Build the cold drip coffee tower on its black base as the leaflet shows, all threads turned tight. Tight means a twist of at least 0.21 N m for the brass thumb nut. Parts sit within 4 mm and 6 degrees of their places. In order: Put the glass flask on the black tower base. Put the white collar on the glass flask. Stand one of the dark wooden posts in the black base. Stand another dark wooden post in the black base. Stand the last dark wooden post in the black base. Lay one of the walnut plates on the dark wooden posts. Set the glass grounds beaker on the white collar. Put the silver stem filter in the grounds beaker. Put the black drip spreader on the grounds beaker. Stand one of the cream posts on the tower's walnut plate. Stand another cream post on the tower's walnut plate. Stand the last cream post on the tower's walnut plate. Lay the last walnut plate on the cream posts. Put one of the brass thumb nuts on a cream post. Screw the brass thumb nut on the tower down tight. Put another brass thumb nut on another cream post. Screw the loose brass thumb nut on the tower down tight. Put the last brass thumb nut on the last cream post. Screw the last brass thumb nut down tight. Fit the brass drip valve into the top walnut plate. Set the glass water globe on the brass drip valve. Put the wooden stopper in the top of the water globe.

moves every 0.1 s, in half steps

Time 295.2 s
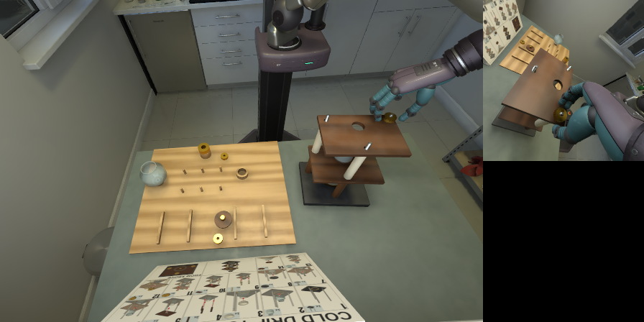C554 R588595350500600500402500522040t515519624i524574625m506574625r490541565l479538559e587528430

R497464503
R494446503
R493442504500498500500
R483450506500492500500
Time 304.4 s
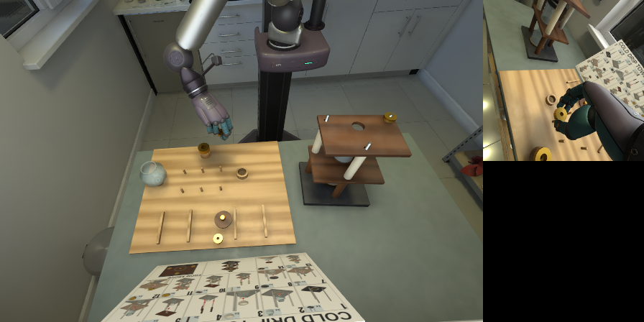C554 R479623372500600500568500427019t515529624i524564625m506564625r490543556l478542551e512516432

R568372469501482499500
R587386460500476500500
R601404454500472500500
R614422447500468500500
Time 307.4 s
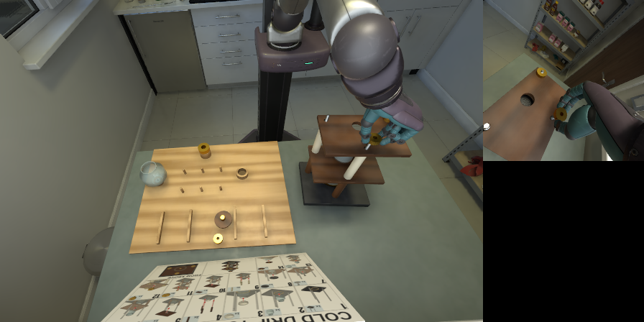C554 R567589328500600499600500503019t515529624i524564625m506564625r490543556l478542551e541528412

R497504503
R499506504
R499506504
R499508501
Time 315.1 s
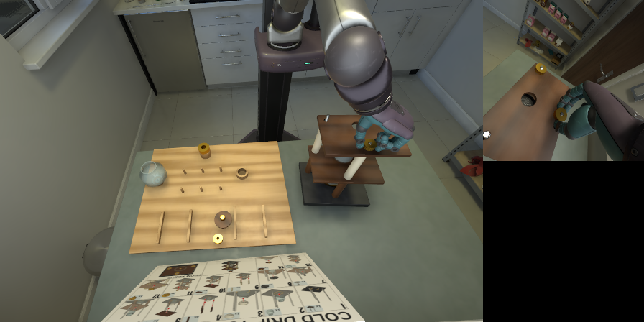C554 R567594329500600500599500488022t514527625i524564626m506565626r490540566l478539559e543525415

R499498501500612500500t501508498i499496498m500497498r500500499
R497496503500630500500t502516496i499494498m500495497r500500497l501501498
R497496503499638501500t503520494i499492498m500493497
R499494501497638500500r500500497l501500497e593458586
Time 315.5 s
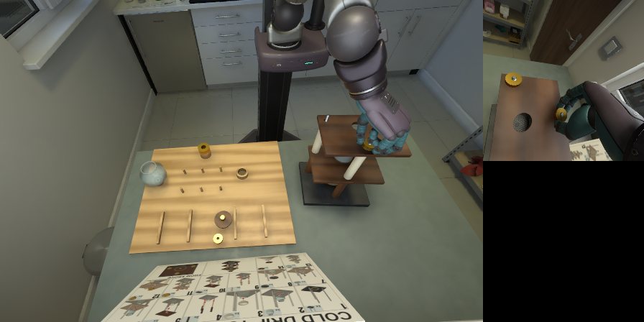C554 R567594329500600501572501431020t514529624i524563626m506564625r490540564l479540558e550513428

R500494500497634500500t503518495i498491497m500492497r500500497l500500498
R501494501497630500500r500500497l500500498
R501494501499628501500r500500497l500500498
R501496501499630501500e679568531
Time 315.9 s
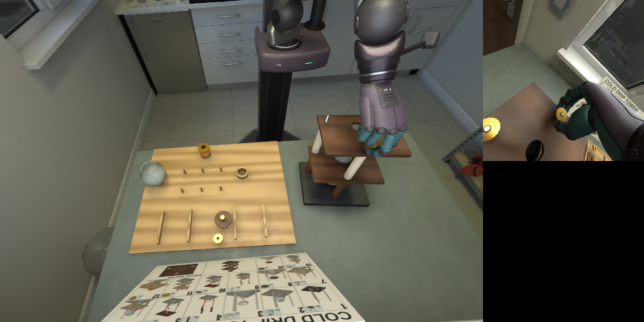C554 R567594329501600502508501400019t514529624i524563625m507564625r490540560l479540555e568512438

R501496501497634503500r500501497l500501498
R501496501499638504500
R501496501499642504500t504518495l500501498
R500498503499642504500
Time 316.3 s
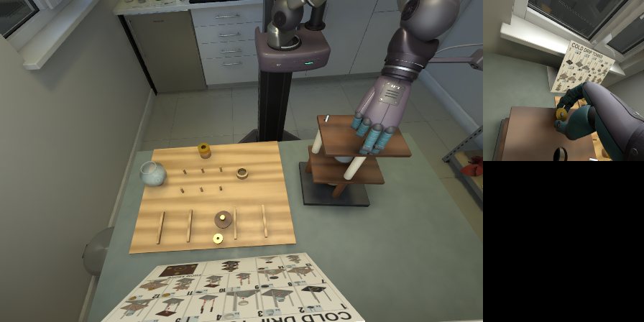C554 R567594329502600501439502421019t514529624i524563625m507564625r490541558l478541553e594528439

R500498503499642504500r499501499l500501498
R500498503501636504500
R499498501503626503500
R499498501503608503500m499491497r500502499
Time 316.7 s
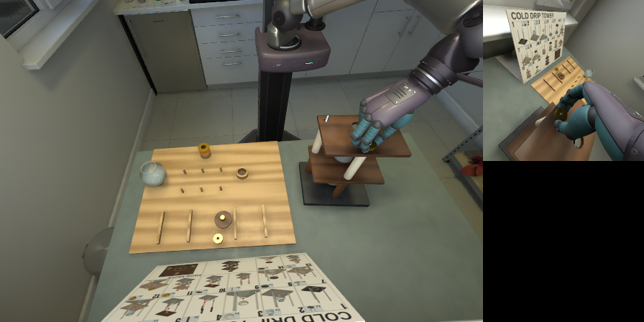C554 R567594329501600499401501483019t514529624i524563625m507564625r490542557l478542551e599546425

R499498501501584501500
R500498503501556501500
R500498503503532500500
hold
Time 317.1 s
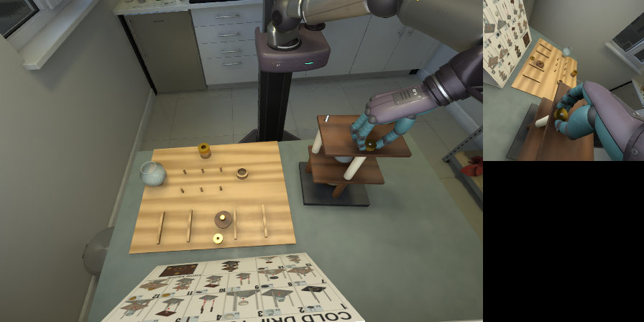C554 R567594329500600499402500521019t513530624i523563625m506565626r490543556l478542551e591553414

hold
Rt506517494
hold
R499498501500496500500t504512496i499494498m500493497
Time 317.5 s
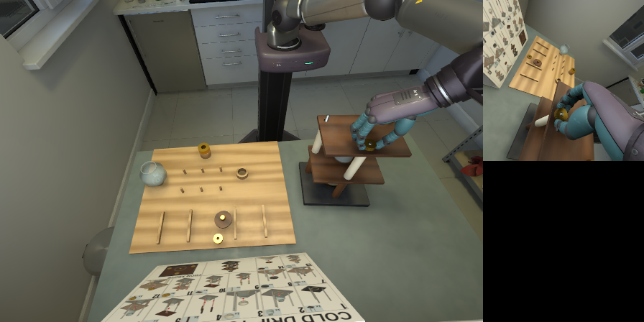C554 R568594329500600500403500524019t515530624i524563625m506565626r490543556l478542551e590554413

R497498503500486500500t500503499i500498499m500498499
R497496503500470500500t499499500i500501500m500501500e532490530
R499494504503444500500t499497500i500503500m500504500
R499494504503420500500t500495500i500506500m500506500
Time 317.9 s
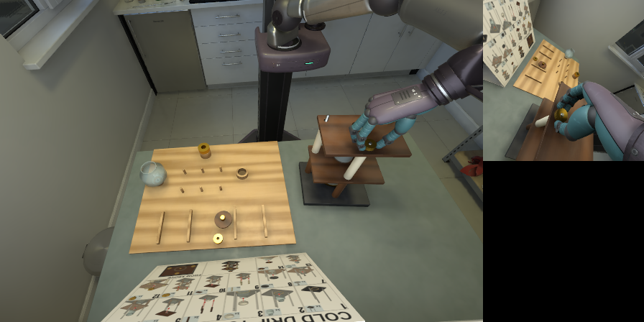C554 R567594328500600499401500511023t514527624i524565625m506566626r490543556l478542551e594552417

R500492506500396500500t501495500i500506500r500499502l500499501
R500494506500380500500t501497500m500502500r500498506l501498505
R500496506499370501500r500499504l500499504e510402602
R499498504500366503500r500499506l501498504
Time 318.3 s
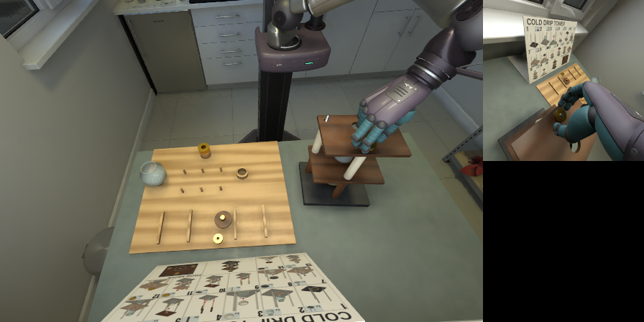C554 R568593329501600500412501453033t514523624i524570625m506571626r490541560l478540555e600540432

R499498504499364501500r500499505l501498503
R499498504499364501500r500498503l501499503
R497498503499366501500m501500500r500500502
R500496503497368500500
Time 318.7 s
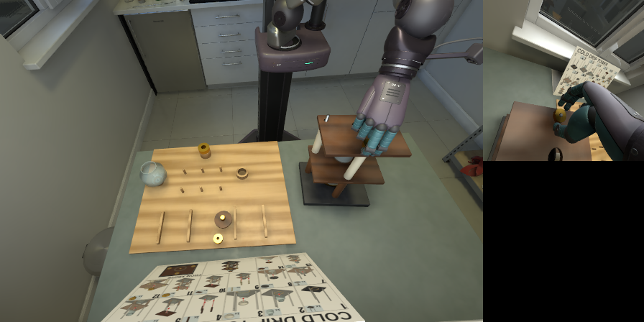C554 R567594329501600502465502406033t514523624i524571625m506571626r490540565l479538558e586520440

R500494503497370500500r500500501l500501501e329426480
R500492503496370499500
R499492501496368499500l500500501
R499492501496366499500
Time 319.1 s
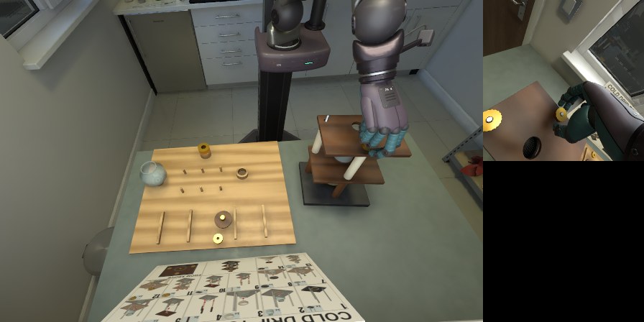C554 R567594329499600502534502406033t514523624i524571625m507571626r490540566l479539559e560511436

R497492500496364496500e402532423
R499494501497364494500
R497498503499370496500
R497500503499380496500
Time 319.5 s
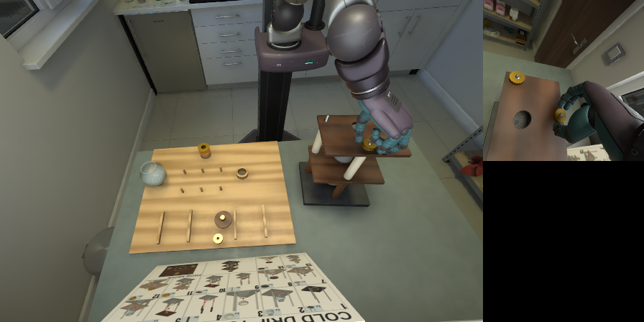C554 R568593329499600500583501444033t514523624i524571625m507571626r490540566l479539559e547517424

R494502503500400497500
R496504501500422497500
R497504503501452499500
R497502503
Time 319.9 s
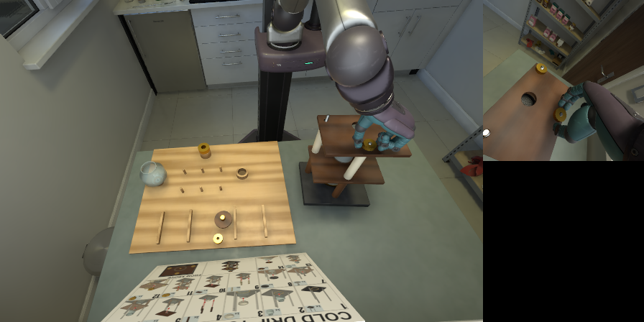C554 R567594329500600499600500495033t514523624i524571625m507571626r490540566l479539559e542527413

hold
hold
hold
R499498501500504500500t501504500i500495500m500495500
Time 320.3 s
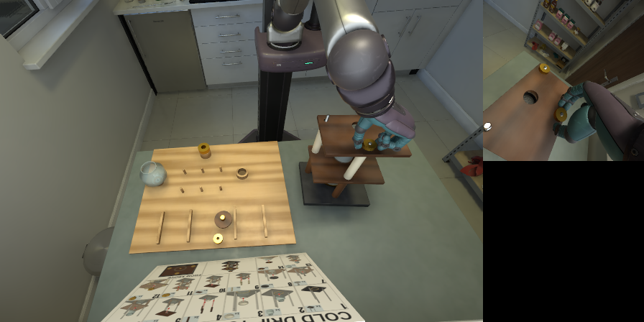C554 R567594329500600500600500501032t515523624i524570625m507571626r490540566l479539559e542528412

R499498501500514500500m500494500
R497498503500534500500t500504500i500495500m500494500
R499498504500556500500t500503500i500495500m500494500
R499496504500586500500t500504500i500495500m500494500
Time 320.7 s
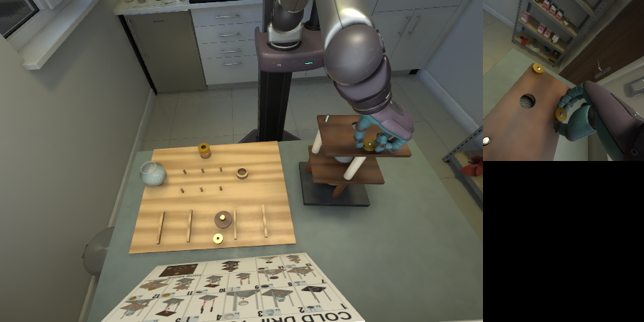C554 R567594329500600500599500487023t515527624i524565626m507565626r490540566l479539559e542524415

R499496504500612500500t501503499i500498499m499497498e542426585
R497496503499630501500t501510498i499497499m499495497r500501498l500501498
R499496501497638500500t502516496i499495498m499492496r500500497l501500497
R499494501497636500500t502516495i499494498r500500497l501501497
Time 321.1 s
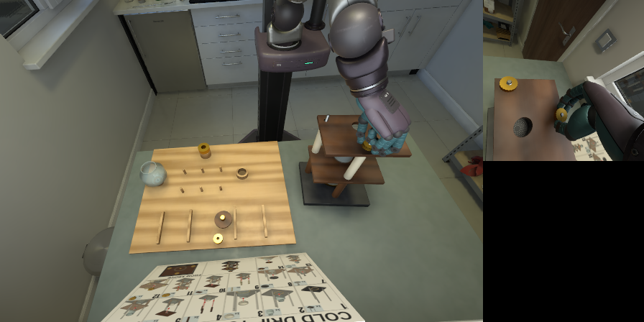C554 R567594329499600501565501424020t515528624i524563625m506564625r490540564l479539557e550513428

R499494501497632500500t502517495i499492498m500490496r500500497l501501497e613482572
R500494500497630500500r500500497
R500494500499628501500m500489496r500500497l500500498
R501494501499632501500r500500497l500500498
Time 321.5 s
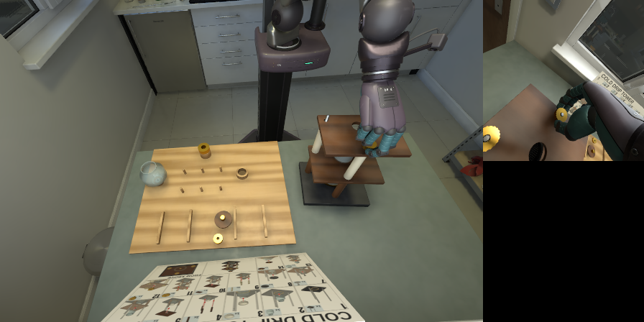C554 R567595329501600502499502400019t515529624i524563625m507564625r490540560l479540554e569512438

R501496501497634503500
R501496501497638503500r500501497l500501498e674628494
R500496503499640504500
R500498503499642504500
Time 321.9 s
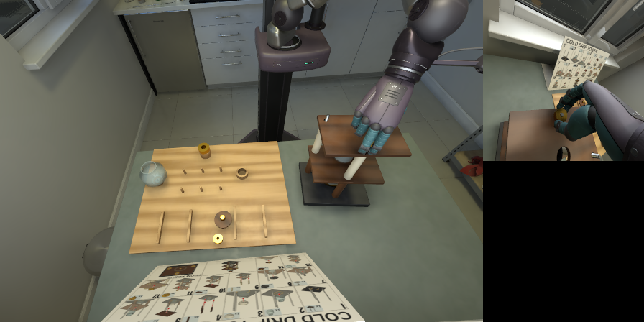C554 R567594329502600501432502427019t515528624i524562625m507563626r490541557l478541552e595528439

R500498503500642503500t503517495m499490496r499501499l500501499
R500498503500636503500
R500498503500626503500
R500498503503606503500r500502499
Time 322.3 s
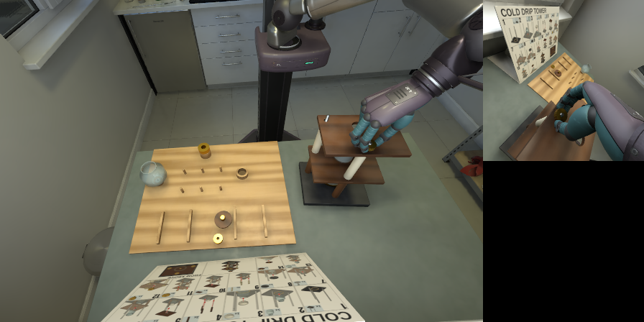C554 R567594329501600499400501491019t514529624i524562625m506564626r490542556l478542551e599546425

R500498503503584503500
R500498503503558500500
hold
hold
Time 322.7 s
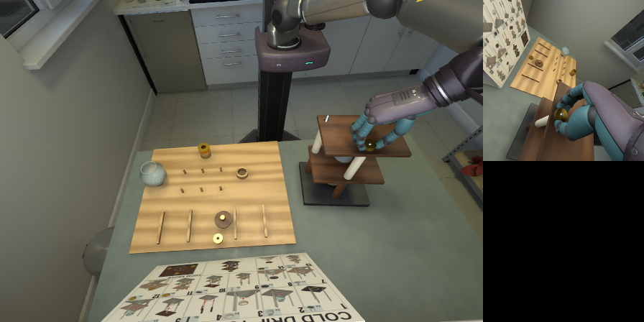C554 R567594329500600499403500522019t514529624i524562625m506564626r490543556l478542551e591553414

hold
hold
Rt504516496
R500498503501488501500t502508498i499497499m500495498
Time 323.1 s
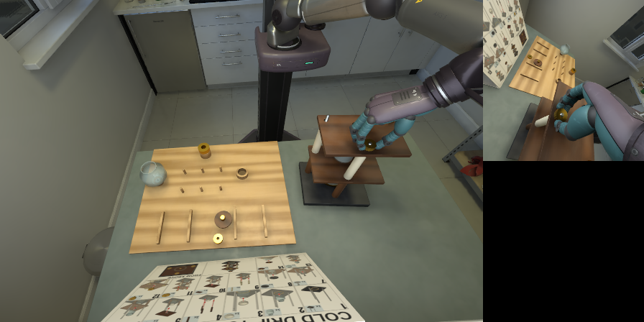C554 R567594329500600499403500523019t514529624i524562625m506564626r490543556l478542551e590553413

R500496503501472501500t500499500i500501500m500501500
R500494503500446500500t500498500i500502500m500503500e548476554
R500494503500422500500t500496500i500504500m500504500
R499494504500398500500t500495500i500507500m500506500r500498502l500499502
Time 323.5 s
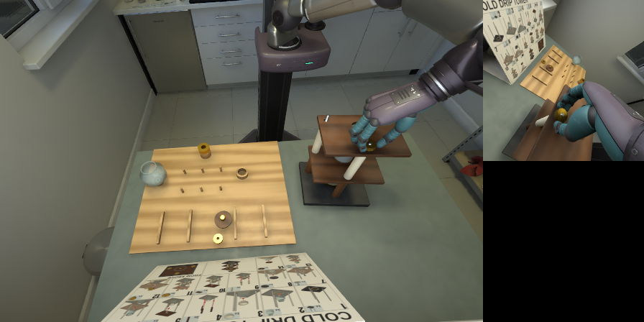C554 R568594328501600500400501495026t514525624i524566625m507568626r490543556l478542551e596550420

R500494506500382500500t500497500r500499503l501498503
R500496506501372501500i500503500m500502499r500498506l501498506
R499496504500368503500r500499504l500499504e478392586
R499498504499366501500t501500500
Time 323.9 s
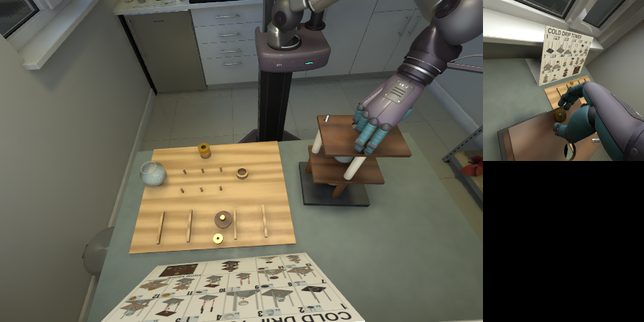C554 R568593329501600501426501433032t514523624i524570625m507571625r490541562l478540556e599536435

R500496503499366501500r500500502l500500502
R499496504499368501500
R500496503497368500500r500500502
R500496503497370500500r500500502l501500501
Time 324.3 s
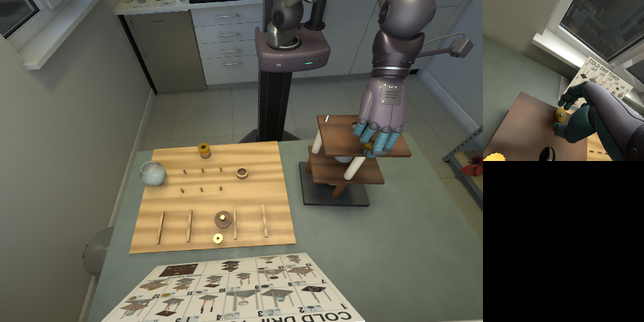C554 R567594329500600502488502401032t515523624i524570625m507571625r490541564l478540558e580517440

R499492501496370499500r500500502l501500501e335450469
R499490501496370499500
R499492501496368499500r500499501
R499494501496366496500
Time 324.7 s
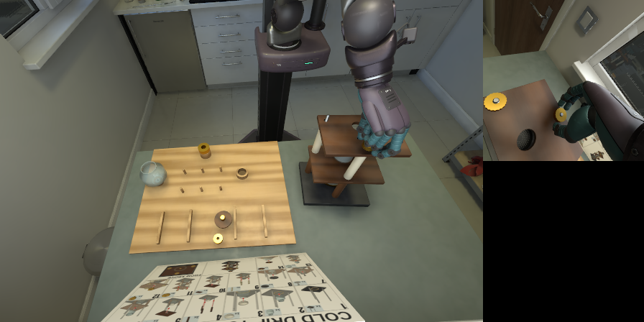C554 R567594329498600502555502416032t515523624i524570625m507571625r490540566l479539559e557511434

R499494501496364496500
R496496501499370496500
R496498501499378496500e453576406
R494502503500398497500
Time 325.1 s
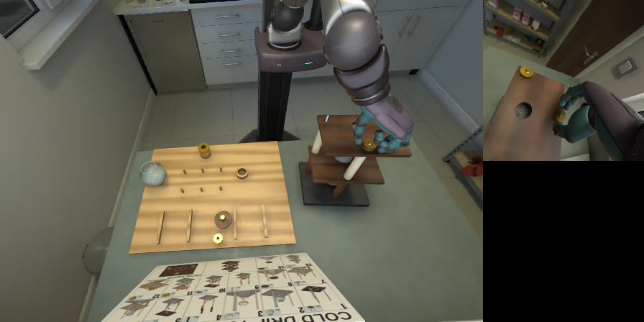C554 R567594329499600500595501470032t515523624i524570625m507571625r490540566l479539559e545519421

R497504503500420497500
R499504504501448499500
hold
hold
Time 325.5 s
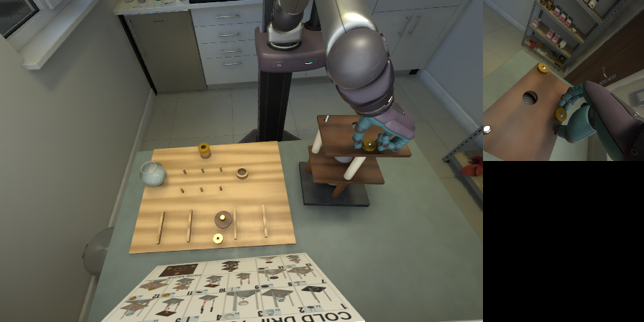C554 R567594329500600500600500499032t515523624i524570625m507571625r490540566l479539559e542527413

hold
hold
hold
R499498501500506500500t500504500i500495500m500496500
R499498501500514500500
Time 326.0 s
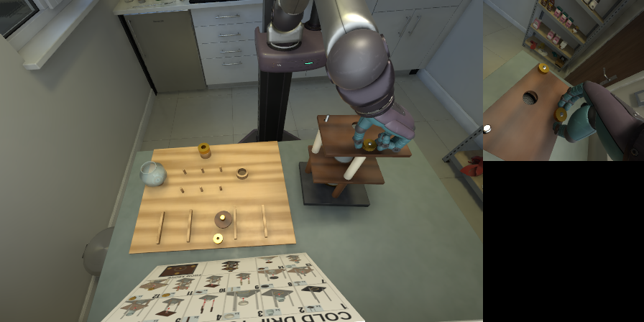C554 R567594329500600500600500498028t515525624i524568626m507569625r490540566l479539559e542528412

R497498503499534499500t500504500i500495500m500496500
R499498504499556499500t500504500i500495500m500496500
R499496504500586500500t500499500i500495500m500496500
R499496504500612500500i500500499m500496500
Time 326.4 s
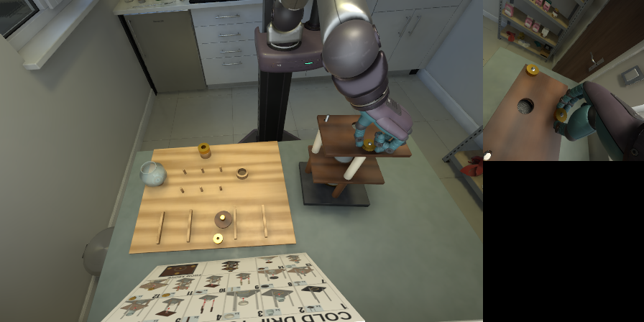C554 R568594329500600500594500467023t515526624i524563626m507565625r490540566l479539559e544521418

R499496501500628500500t500504499i499498499m500499499
R496496501499636501500t501511497i499495498m499496498r500500498l500500499e574442590
R497496500499634501500t502517496i499491498m499494497r500500497l500500497
R499494501499632501500t503517496i499490498m500493498r500500497
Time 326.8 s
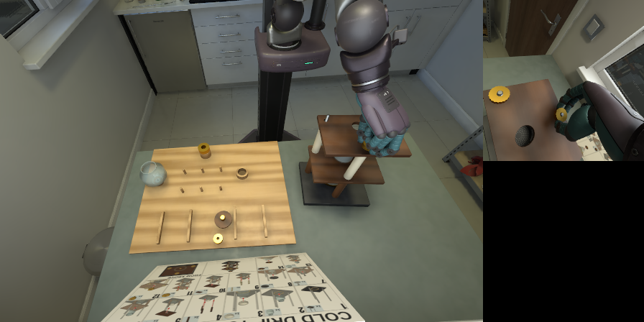C554 R567595329500600502548502412019t514529624i524563625m506563624r490540564l479540557e554512432

R500494500497628500500i498490497r500500497l501501498e640508556
R501496501497628500500m500494498r500500497l501501498
R501496501499630501500r500500497l501501498
R501496501497634503500r500500497l500500498
